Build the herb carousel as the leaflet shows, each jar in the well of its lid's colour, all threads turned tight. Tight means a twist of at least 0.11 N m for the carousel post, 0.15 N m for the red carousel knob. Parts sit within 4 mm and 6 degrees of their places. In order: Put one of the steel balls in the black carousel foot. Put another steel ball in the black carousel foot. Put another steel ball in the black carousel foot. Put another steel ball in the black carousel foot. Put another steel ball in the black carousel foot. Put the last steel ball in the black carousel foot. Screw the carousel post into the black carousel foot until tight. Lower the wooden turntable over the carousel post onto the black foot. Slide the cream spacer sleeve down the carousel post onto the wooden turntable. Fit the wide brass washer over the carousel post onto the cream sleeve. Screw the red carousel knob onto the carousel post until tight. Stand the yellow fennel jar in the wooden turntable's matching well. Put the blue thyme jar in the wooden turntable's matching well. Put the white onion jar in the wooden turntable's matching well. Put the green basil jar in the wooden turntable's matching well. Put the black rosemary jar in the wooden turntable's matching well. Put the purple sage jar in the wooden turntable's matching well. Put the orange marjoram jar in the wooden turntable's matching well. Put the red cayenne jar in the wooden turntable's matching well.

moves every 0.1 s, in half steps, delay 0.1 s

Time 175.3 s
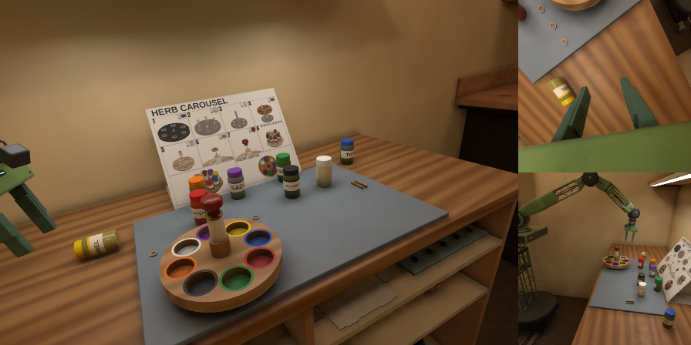C523 R405559342529596503513499401051e448429266

R489540586509480472504
R486542585509480472500
R485540584509482472500
R485536579510482473500
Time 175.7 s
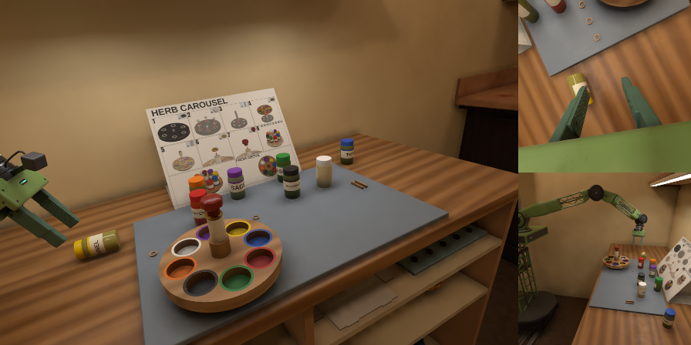C523 R403568360547587513527499404055e440456273

R487534575509482476503
R491526559508486481500
R494520541508490486500
R495508522
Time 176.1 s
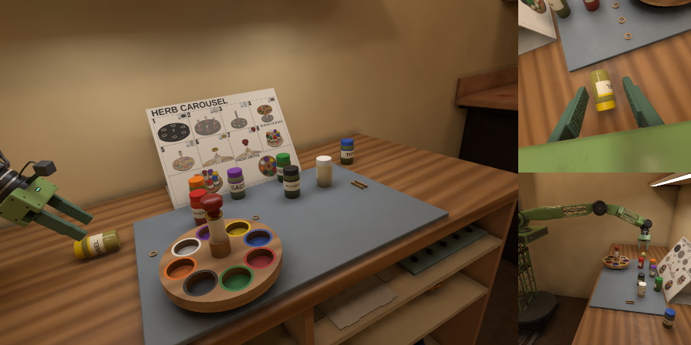C523 R400574374558578522537499407058e435485277

hold
hold
hold
R501512502
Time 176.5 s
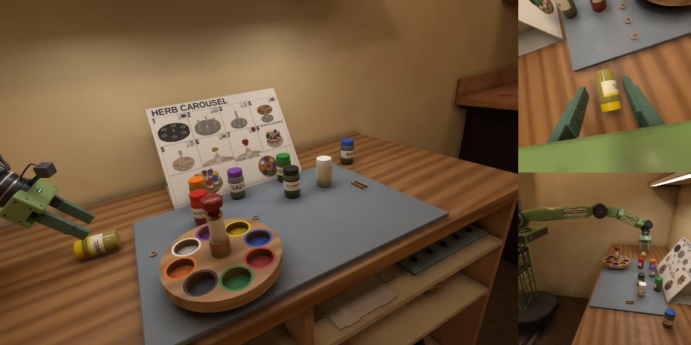C523 R400575376559577525538500408058e434491277

R501528502
R501550502
R501562502
R503556501
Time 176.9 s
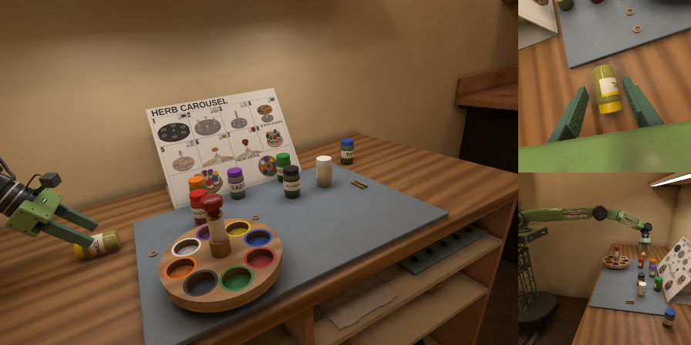C523 R400582376559577525538500408058e434496278

R503536501
R500514500
R498506501
hold
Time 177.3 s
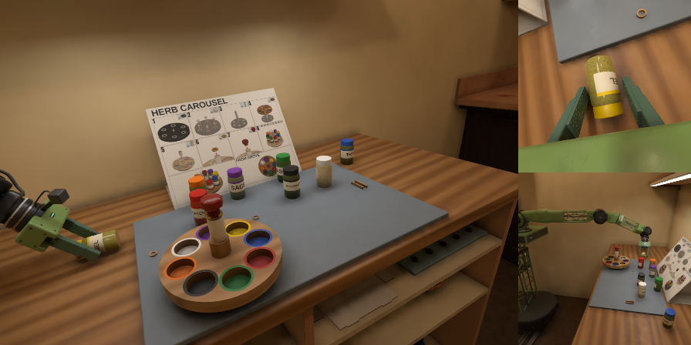C523 R400589377559577525538500408058e434503278

hold
R500500500500500500480
hold
hold
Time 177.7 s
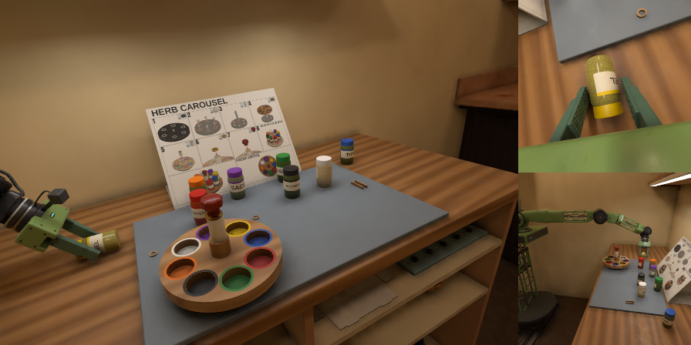C523 R400589377559577525538500408050e434503278

hold
hold
R500500500500500500495
R500494500497498499500
R499482498492496502500
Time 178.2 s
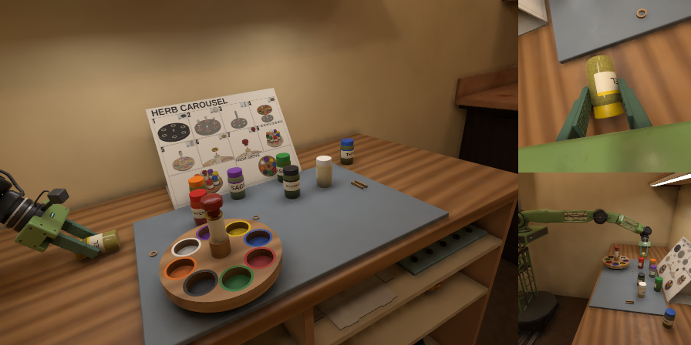C523 R400589376559577525539500408043e434503278

R502460496481492507500
R510434494467488511500
R529426490455484515500
R555434486449480519500
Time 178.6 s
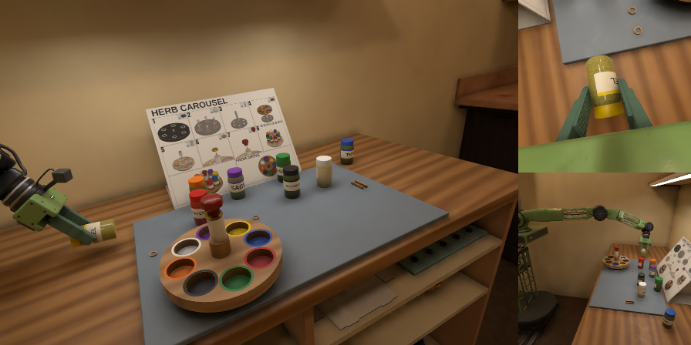C523 R401579375554583514546486412043e437495280

R579448483448478522500
R592466482451480523500
R597480483453480523500
R600482484456480524500
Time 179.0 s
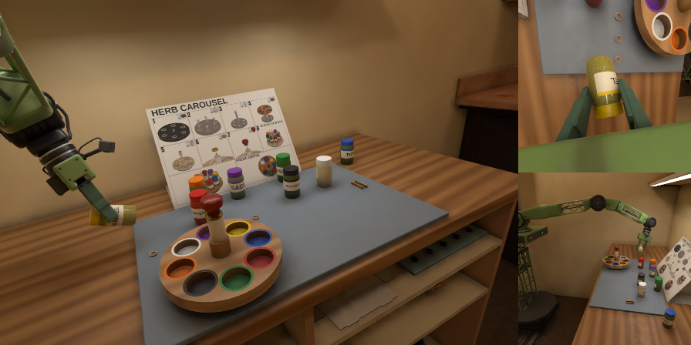C523 R418570372540591490563465430043e451474287

R602482483459480525500
R602480483460480527500
R602480483459480529500
R603480485459480529500
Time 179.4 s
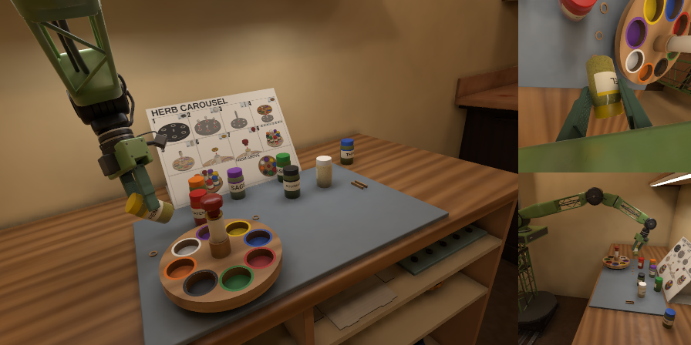C523 R440566369526591467579461453043e469461295

R603478485462480530500
R603478485463480532500
R603476485462482534500
R603480485463484536500
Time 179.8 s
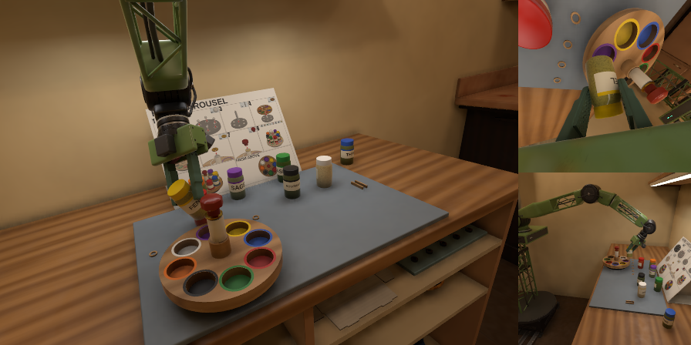C523 R461561365512583446592471476043e487457302

R589490486466484537500
R567510488471484536500
R541528491474488530500
R520532495480492521500
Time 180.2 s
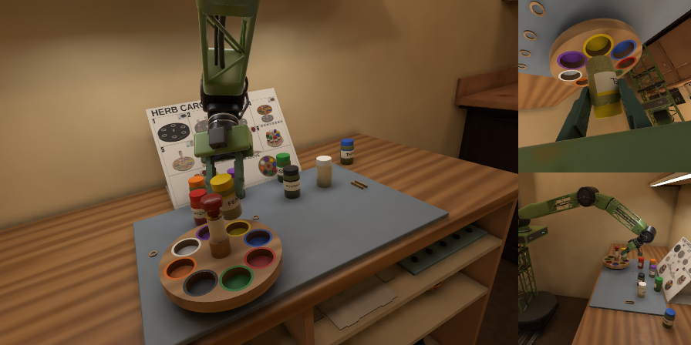C523 R478561363499570429599493492043e504461308

R507524496489496513500
R501512497
R500502500
hold
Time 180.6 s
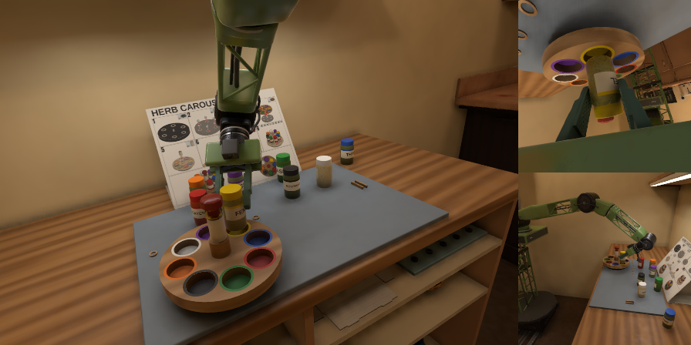C523 R479565362495565424600500494043e507470311

hold
R500500500
R501504502
R501508502499500498500
R501510502
R500510500
